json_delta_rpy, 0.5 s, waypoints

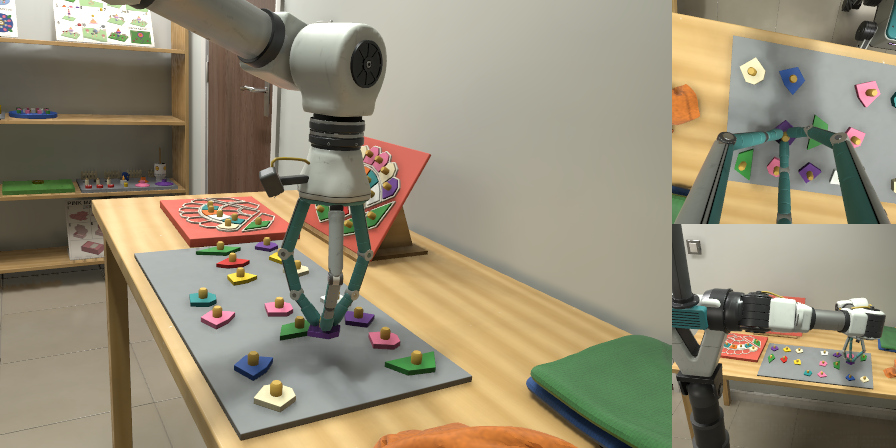R 516 -554 836, 0 0 -100, 38 92 1, 8, tips 0 -8 199, 10 6 199, -10 6 199. Base. Camera 193 -1096 1125, 50 82 -26, 86 -50 6

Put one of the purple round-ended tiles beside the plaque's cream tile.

{"arm": {"position": {"x": 3.6, "y": 44.5, "z": 25.1}, "rotation": {"roll": -0.3, "pitch": 0.4, "yaw": -15.2}, "grip": 0.00, "thumb": {"thumb_x": 0.0, "thumb_y": 9.4, "thumb_z": -3.4}, "index": {"index_x": -13.9, "index_y": -8.1, "index_z": -5.9}, "middle": {"middle_x": 13.7, "middle_y": -8.0, "middle_z": -5.7}}, "base": {"forward": 0.1, "left": 0.1, "turn_left": 0.0}}
